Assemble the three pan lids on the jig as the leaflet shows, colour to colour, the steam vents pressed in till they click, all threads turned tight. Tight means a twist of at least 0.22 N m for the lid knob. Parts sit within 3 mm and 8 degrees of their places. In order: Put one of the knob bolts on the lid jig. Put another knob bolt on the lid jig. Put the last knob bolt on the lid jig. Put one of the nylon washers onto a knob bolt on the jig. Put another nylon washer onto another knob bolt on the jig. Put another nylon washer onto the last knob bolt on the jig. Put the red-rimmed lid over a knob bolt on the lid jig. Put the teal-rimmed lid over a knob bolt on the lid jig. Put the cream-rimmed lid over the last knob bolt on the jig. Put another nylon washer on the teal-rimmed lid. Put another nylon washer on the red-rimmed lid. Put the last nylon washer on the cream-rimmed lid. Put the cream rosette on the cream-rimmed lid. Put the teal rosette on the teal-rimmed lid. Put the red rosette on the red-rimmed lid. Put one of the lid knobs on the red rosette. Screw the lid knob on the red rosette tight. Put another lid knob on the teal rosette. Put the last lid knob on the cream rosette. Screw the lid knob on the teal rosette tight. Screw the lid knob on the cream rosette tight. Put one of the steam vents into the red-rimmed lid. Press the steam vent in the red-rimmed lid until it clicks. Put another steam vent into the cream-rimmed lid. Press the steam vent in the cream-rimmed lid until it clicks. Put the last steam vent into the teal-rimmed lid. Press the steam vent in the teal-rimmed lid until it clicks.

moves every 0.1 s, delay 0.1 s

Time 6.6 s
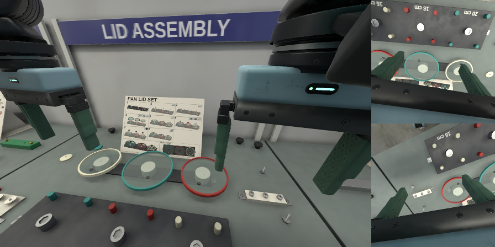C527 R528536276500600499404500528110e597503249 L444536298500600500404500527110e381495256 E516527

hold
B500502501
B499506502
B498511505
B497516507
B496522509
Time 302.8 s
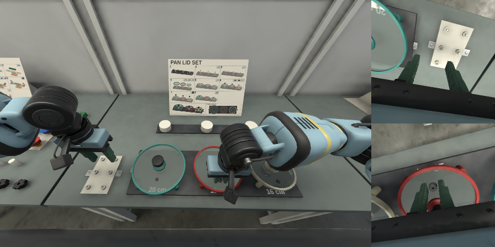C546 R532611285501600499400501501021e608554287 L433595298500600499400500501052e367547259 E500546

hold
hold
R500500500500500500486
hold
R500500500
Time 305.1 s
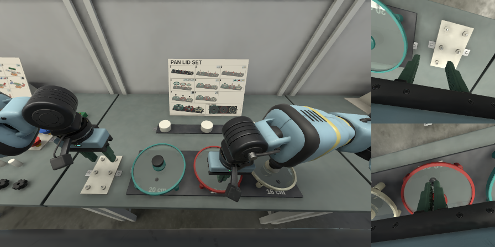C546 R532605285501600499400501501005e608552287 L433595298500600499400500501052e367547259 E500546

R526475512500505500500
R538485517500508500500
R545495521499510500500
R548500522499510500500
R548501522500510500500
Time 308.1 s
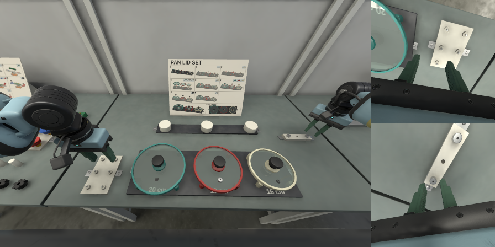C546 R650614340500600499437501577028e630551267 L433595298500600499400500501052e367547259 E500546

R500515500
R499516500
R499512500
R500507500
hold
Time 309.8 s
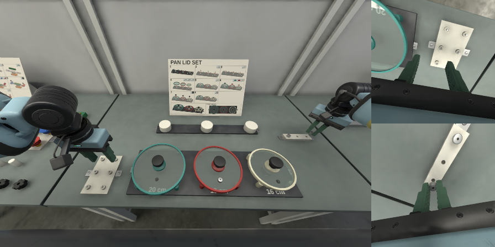C546 R650612340500600499437501577014e631551266 L433595298500600499400500501052e367547259 E500546

R475475480500491500500
R467479472500489501500
R462483468499487501500
R459486466499486501500
R457489465499485501500
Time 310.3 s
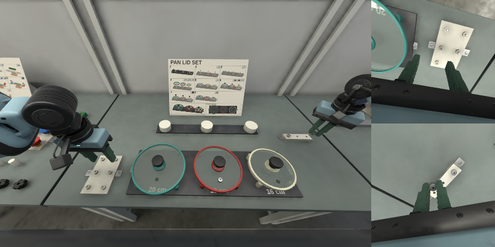C546 R634601327500600500423501564014e640546253 L433595298500600499400500501052e367547259 E500546

R457491465499485501500
R457493465499485500500
R457494465499486500500
R456494465499486501500
R456495464499485501500
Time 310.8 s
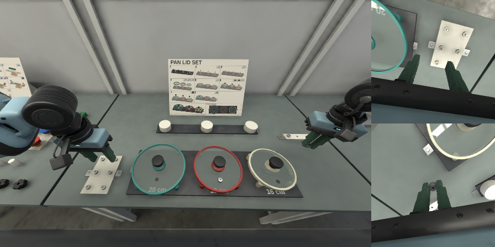C546 R610596308501600499409501541014e644545241 L433595298500600499400500501052e367547259 E500546

R457496464499485501500
R457498465500485501500
R456500465500485500500e499497504
R462506470499487500500
R472514478499490501500
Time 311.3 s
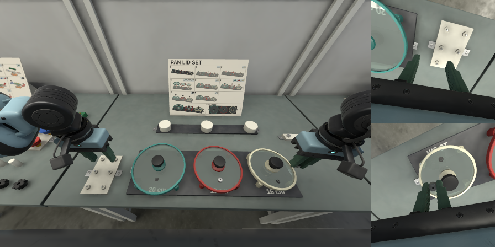C546 R587594289501600500401501514014e645544239 L433595298500600499400500501052e367547259 E500546

R483519487499494501500
R493519495
R499513499
R500505500
R500501500
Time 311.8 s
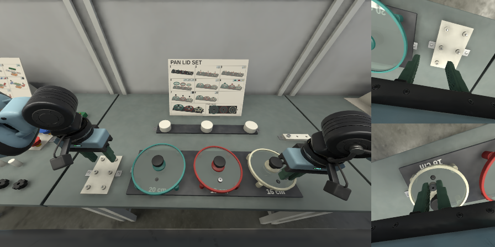C546 R581602284500600499400500507014e644546241 L433595298500600499400500501052e367547259 E500546

hold
hold
R500505500
R500512500
R500516500499500500500
R500515500
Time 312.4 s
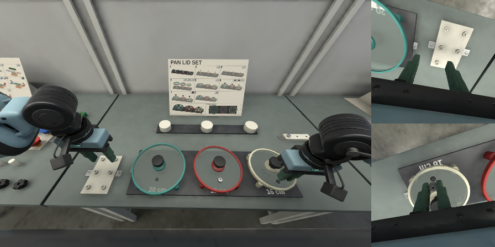C546 R581605284500600499400500507014e644547241 L433595298500600499400500501052e367547259 E500546

R500511500
R500508500
R500505500
hold
hold
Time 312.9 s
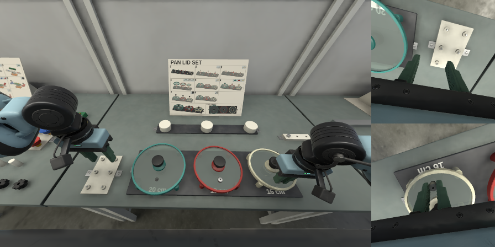C546 R581611284500600498400500507014e644548242 L433595298500600499400500501052e367547259 E500546

R500502500
R500504500
hold
hold
hold
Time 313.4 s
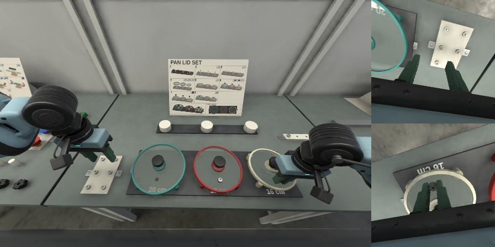C546 R581612284500600498400500507014e644549242 L433595298500600499400500501052e367547259 E500546

R500501500500500500510
R500501500500500500507
hold
hold
R500496500
R500490500
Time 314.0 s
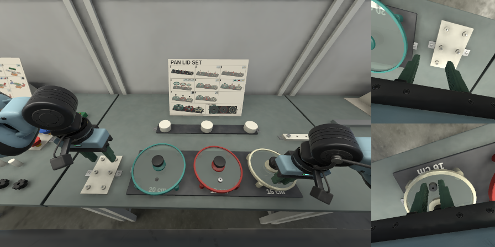C546 R581612284500600498400500507021e644549242 L433595298500600499400500501052e367547259 E500546

R500490500
R500495500
hold
hold
R500500500500500500486
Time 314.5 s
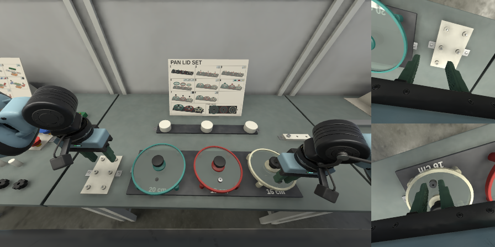C546 R581609284500600498400500507021e644548241 L433595298500600499400500501052e367547259 E500546

hold
hold
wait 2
R500503500
R500505500
hold
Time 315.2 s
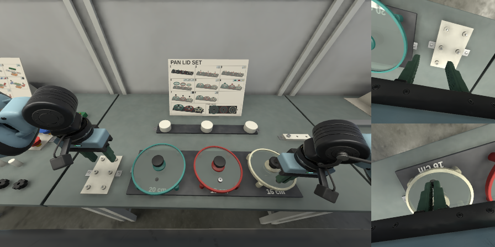C546 R581609284500600498400500507005e644548241 L433595298500600499400500501052e367547259 E500546

R500503500
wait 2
R500505500
R500508500
R500510500
R500511500
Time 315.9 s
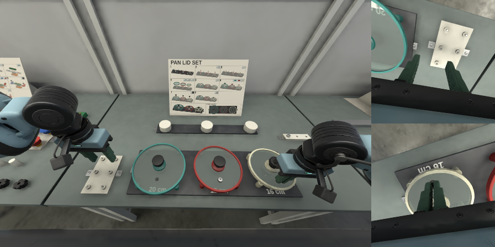C546 R582610285500600498400500507005e644548242 L433596298500600499400500501052e367547260 E500546

R500512500
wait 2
R500504500
R500496500
R500484500
R501473502500500500523
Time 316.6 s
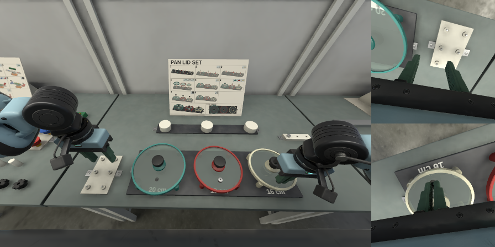C546 R581609284500600498400500507005e644548241 L433595298500600499400500501052e367547259 E500546

R509471511500502500500
R518475522500505500500
R527486532500508500500e500493501
R531496539500510500500
R533503541500510500500
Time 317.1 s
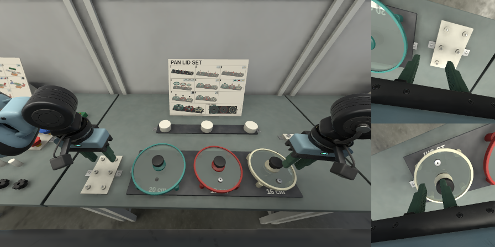C546 R589597293500600498401500514028e644545241 L433595298500600499400500501052e367547259 E500546

R533507541500510500500
R534509540501510499500
R534509541501509499500
R533510541501509500500
R532512540501510500500
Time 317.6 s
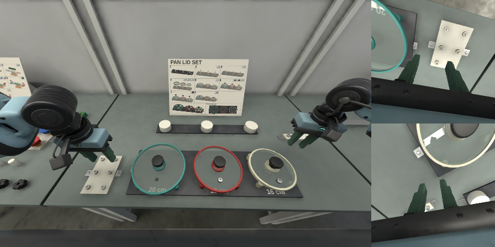C546 R607600315500600498405500532028e642546248 L433595298500600499400500501052e367547259 E500546

R533514540501510499500e488502524
R532516539501509499500
R528518534501508499500
R522521528500507499500
R513520517500504499500
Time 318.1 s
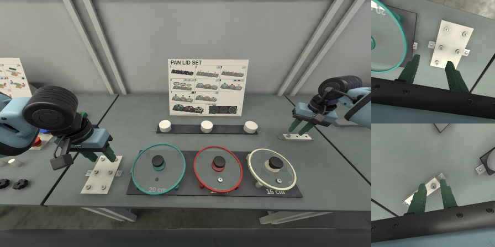C546 R624607336499600499412500548028e635548261 L433596298500600499400500501052e367547259 E500546

R505517507
R501510501
hold
R500501500
hold
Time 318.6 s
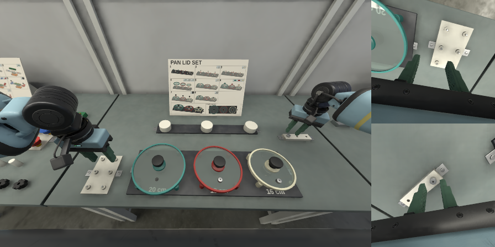C546 R627614341500600499414501551028e632551265 L433595298500600499400500501052e367547259 E500546

hold
hold
R500508500
R500515500
R500516500
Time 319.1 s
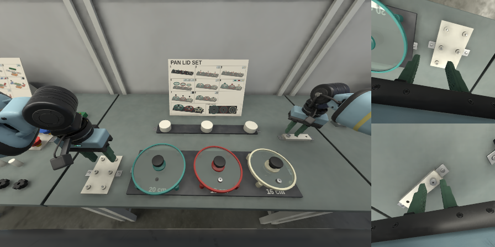C546 R627616341500600499414501551028e632551265 L433596298500600499400500501052e367547259 E500546

R500512501
hold
R499502499
hold
R500500500500501500472
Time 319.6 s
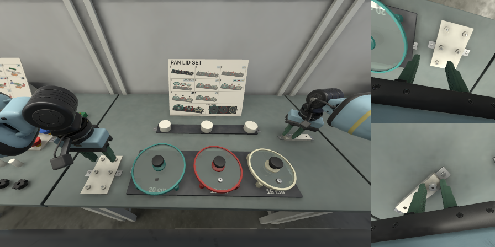C546 R627621341500600499414501551028e631553266 L433596298500600499400500501052e367547259 E500546

hold
hold
R500500500
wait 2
R500492500 L490498500
R500484500 L478496500
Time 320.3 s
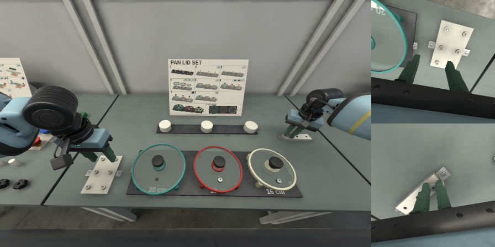C546 R627621341500600499414501552015e631553266 L433596298500600499400500501052e367547259 E500546

R498476499 L467496500
R494472498500499500500 L460497500
R480472493500498500500 L461500500
R464476487500496500500 L467504499
R454483483500495500500e505492493 L475505500
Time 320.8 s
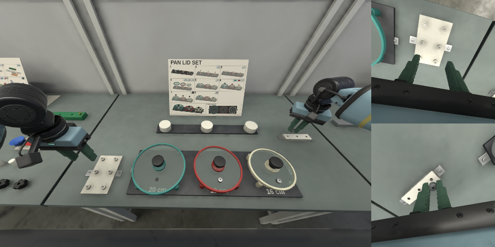C546 R623608340500600499414501550015e633549264 L416594298500600499400500501052e360546245 E500546

R450488482500495501500e502493498 L483503500
R449492482499495501500 L492501500
R449493481499495500500
R449493481500495500500
R448493482500495501500 L500500500
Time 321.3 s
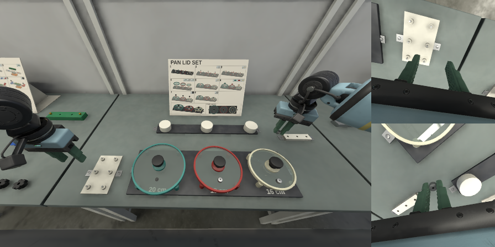C546 R597601330501600499409501542015e634546263 L408595297500600499400500501052e358546239 E500546

R448494482499495501500
R448494481499495500500
R449494481500495500500e483496520
R449494482500495500500e482495521
R449494482500495500500e478496523
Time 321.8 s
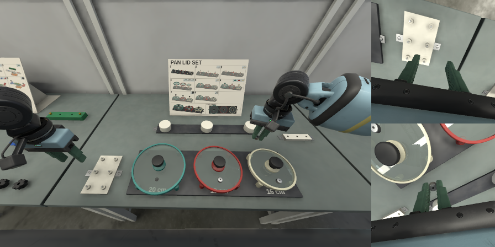C546 R569598320501600499406501533015e628546271 L408596297500600499400500501052e358546239 E500546

R448495481500494501500e475498524
R448494482500494501500
R449496481499495500500
R449496482500495500500
R448499482500495500500
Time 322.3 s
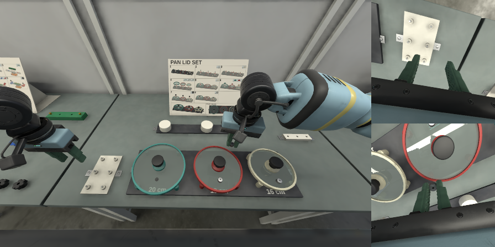C546 R541594309501600499403501523015e613544284 L408595297500600499400500501052e358546239 E500546

R448500482500495501500
R448500481500495501500e457497519
R449500481500495500500
R448499481500495500500
R448500481500495500500
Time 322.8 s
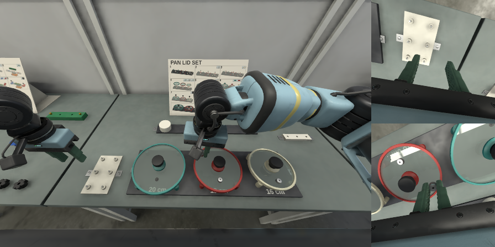C546 R513594300501600500401501514015e589543296 L408596298500600499400500501052e358546239 E500546

R449500482500495501500
R449500482500495501500
R450502482500495501500
R460509485501495500500
R472516490
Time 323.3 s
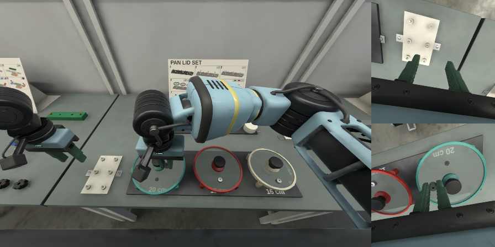C546 R485595290501600500400501505015e560544300 L408596298500600499400500501052e358546239 E500546

R486519495500499501500
R495517499
R500510500
R500503500
hold
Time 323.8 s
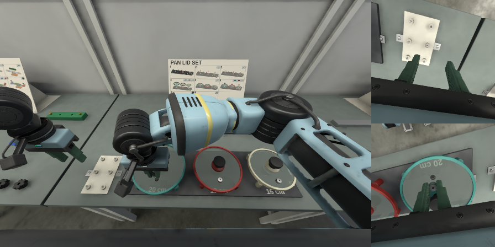C546 R477603287501600500400501502015e552548299 L408596297500600499400500501052e358546239 E500546

hold
R500507500
R501514500
R501516499
R500514500
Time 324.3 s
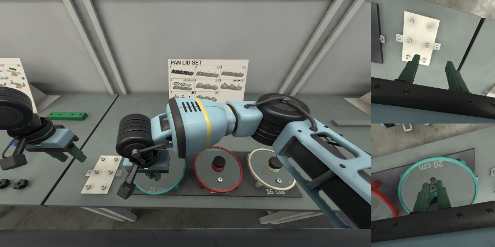C546 R477607287501600500400501502015e552550299 L408596298500600499400500501052e358546239 E500546

R500511500
R500508500
R500504500
hold
hold
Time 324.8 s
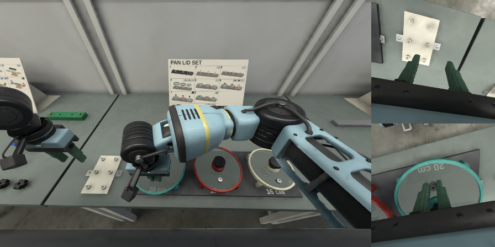C546 R477611287501600500400501502015e552552299 L408596298500600499400500501052e358546239 E500546

R500502500
R500504500
hold
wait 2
R500501500500500500510
R500501500500500500507
